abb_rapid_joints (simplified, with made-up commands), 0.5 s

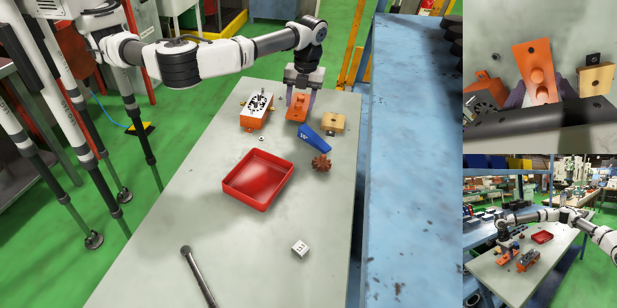R joints 35 98 -92 85 -82 89 -35, 811 73 32, -1 -1 -100, 100 -9 -1, 58. Torso joints 582. Base. Camera 820 -701 536, -21 69 -69, 96 26 -4
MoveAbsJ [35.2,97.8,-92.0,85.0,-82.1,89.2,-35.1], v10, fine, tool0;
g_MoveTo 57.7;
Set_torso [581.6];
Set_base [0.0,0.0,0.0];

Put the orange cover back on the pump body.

MoveAbsJ [42.0,103.3,-85.9,94.3,-76.4,93.4,-31.6], v200, fine, tool0;
g_MoveTo 47.7;
